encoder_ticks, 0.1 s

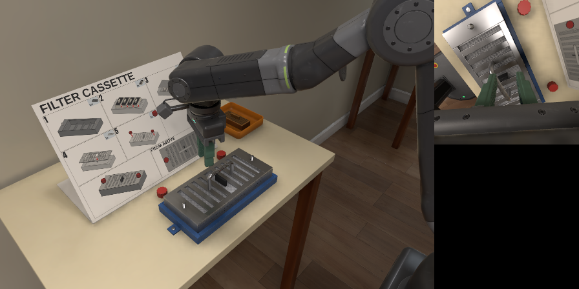R joints -18 38 70 0 72 -48, 603 110 982, 0 0 -100, 91 -41 0, 30. Torso joints 414. Base. Camera 155 560 1496, 54 -59 -60, -74 -67 0
1841,2476,2850,2049,2867,1505,30,414,0,0,2048

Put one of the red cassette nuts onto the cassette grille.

1822,2534,2780,2049,2879,1802,38,414,0,0,2048
